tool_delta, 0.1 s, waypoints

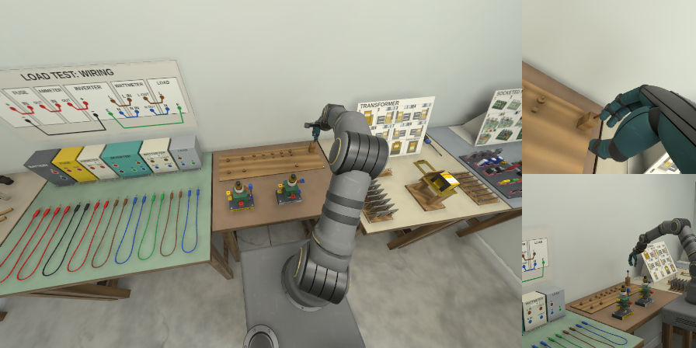R 254 536 638, -1 100 -1, 18 1 98, 27, tips 13 19 104, 20 59 105, 5 59 105. Base. Head -10 52. Camera 711, 0 79 61, 100 0 0

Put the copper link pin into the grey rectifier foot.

R474574530499499521500t500499500i500500500m500500500 B500500500
